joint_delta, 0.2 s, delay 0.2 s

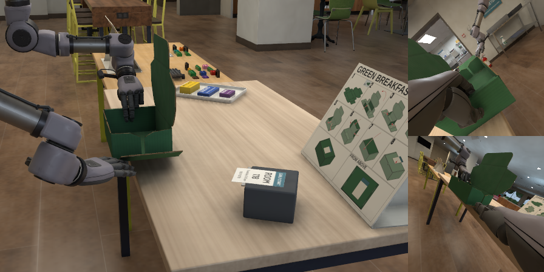R joints -35 30 94 101 -41 -88, 198 -278 804, 10 34 -94, 72 62 30, 29, tips 55 104 74, 30 143 97, 5 154 102, -20 144 97, -45 124 84. L joints -5 4 93 57 -87 -93, 334 130 852, 3 -28 -96, 1 96 -28, 5, tips 17 -35 123, 21 -55 125, 5 -55 126, -12 -43 54, -28 -40 51. Torso joints 628. Base. Camera 157 -1343 1345, 26 90 -35, 96 -28 1

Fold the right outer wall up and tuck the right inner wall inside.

R493461399656546335501i500500500m500501499r500500500l500500500 L504494474491503495495t501489497i500506498m500507497r500501501l500500500 T499 B500500500
